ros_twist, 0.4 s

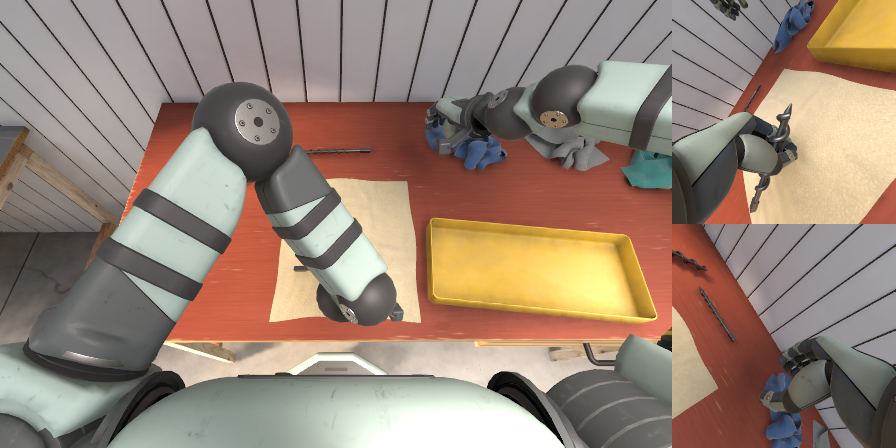R 573 -201 1030, 13 4 -99, 96 26 14, 42, tips 13 12 104, 18 67 105, 3 67 105, -10 67 102. L 334 -37 898, 1 0 -100, -99 16 0, 0, tips 13 -37 103, 17 -43 104, 3 -41 103, -10 -49 101. Base. Head 0 62. Camera 119 -2 1515, 47 0 -88, 0 -100 0

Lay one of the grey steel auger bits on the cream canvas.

right_twist: {linear: {x: 0.000, y: 0.000, z: 0.000}, angular: {x: 0.00, y: 0.00, z: 0.00}}
right_gripper: {position: 0.042}
right_thumb: {thumb_x: 0.000, thumb_y: 0.000, thumb_z: 0.000}
right_index: {index_x: 0.000, index_y: 0.000, index_z: 0.000}
right_middle: {middle_x: 0.000, middle_y: 0.000, middle_z: 0.000}
right_ring: {ring_x: 0.000, ring_y: 0.000, ring_z: 0.000}
left_twist: {linear: {x: 0.003, y: -0.040, z: -0.065}, angular: {x: 0.01, y: 0.00, z: 0.23}}
left_gripper: {position: 0.000}
left_thumb: {thumb_x: 0.000, thumb_y: 0.000, thumb_z: 0.000}
left_index: {index_x: 0.000, index_y: 0.000, index_z: 0.000}
left_middle: {middle_x: 0.000, middle_y: 0.000, middle_z: 0.000}
left_ring: {ring_x: 0.000, ring_y: 0.000, ring_z: 0.000}
cmd_vel: {linear: {x: 0.000, y: 0.000}, angular: {z: 0.000}}
head: {pan: 0.00, tilt: 0.00}
